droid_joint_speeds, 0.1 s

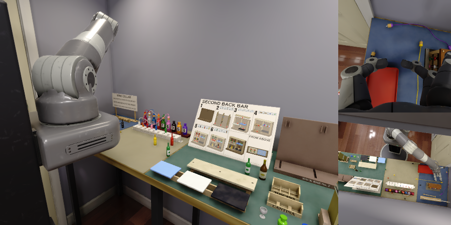R joints -39 55 34 91 -39 15 71, 325 693 964, -2 56 -83, 98 18 10, 31, tips 0 -29 158, 30 125 157, 0 26 160, -30 124 157. Torso joints 860. Base. Camera -106 -501 1275, 73 64 -25, 66 -75 1

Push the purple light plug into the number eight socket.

[-0.93, -0.09, -0.97, -0.11, 0.40, -0.57, 1.00, 0.79, 0.000, 0.000, 0.000, 0.000, 0.000, 0.000, 0.000, 0.000, 0.000, 0.000, 0.000, 0.000, 0.000, 0.000, 0.000, 0.00]
